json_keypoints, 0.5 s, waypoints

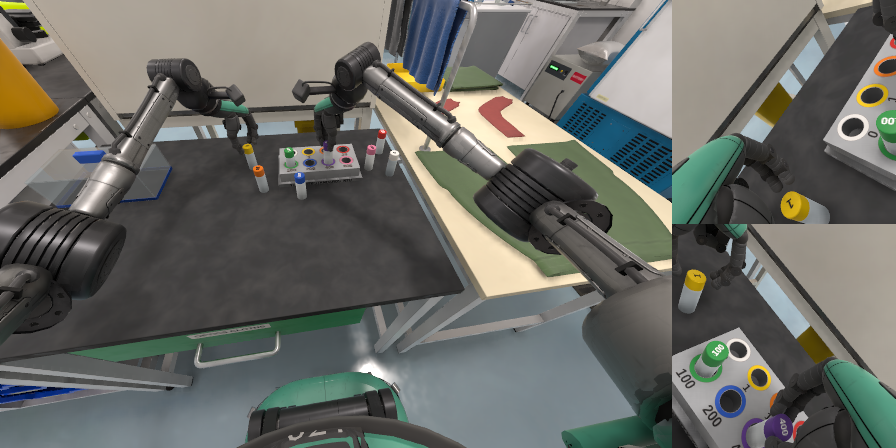R 683 -69 918, -2 -3 -100, 94 34 -3, 17, tips 15 31 124, 24 63 125, 7 64 125, -10 43 56, -22 42 51. L 731 149 900, 0 0 -100, -91 42 0, 38, tips 15 -21 124, 24 -73 125, 7 -73 125, -10 -40 66, -21 -39 60. Base. Head -8 42. Camera 154 -12 1249, 61 -10 -78, -14 -99 2
{"right": {"points": [685.7, -65.1, 1037.9, 665.8, -75.7, 918.6, 700.8, -62.9, 917.4], "thumb": [15.4, 31.1, 124.0], "index": [23.6, 62.5, 125.2], "middle": [6.7, 64.1, 125.4], "ring": [-10.2, 43.2, 55.6], "little": [-22.1, 41.9, 50.8]}, "left": {"points": [730.6, 148.8, 1019.6, 704.8, 160.7, 899.6, 757.0, 136.6, 899.7], "thumb": [15.2, -20.5, 124.0], "index": [23.5, -72.8, 125.2], "middle": [6.5, -73.2, 124.9], "ring": [-9.7, -40.2, 65.9], "little": [-21.4, -39.1, 59.7]}, "base": [0.0, 0.0, 0.000], "head": [-0.138, 0.733]}

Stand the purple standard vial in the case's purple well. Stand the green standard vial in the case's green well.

{"right": {"points": [685.3, -64.9, 1025.0, 672.3, -72.9, 905.4, 693.4, -65.2, 904.7], "thumb": [16.7, 44.8, 119.6], "index": [22.5, 56.5, 123.3], "middle": [6.5, 57.7, 123.2], "ring": [-10.5, 42.6, 55.7], "little": [-21.7, 41.9, 50.9]}, "left": {"points": [730.0, 149.2, 1015.5, 704.2, 161.1, 895.4, 756.4, 137.0, 895.6], "thumb": [15.4, -20.3, 123.8], "index": [23.5, -72.7, 125.2], "middle": [6.6, -73.4, 125.0], "ring": [-9.7, -40.2, 65.7], "little": [-20.8, -39.3, 59.8]}}
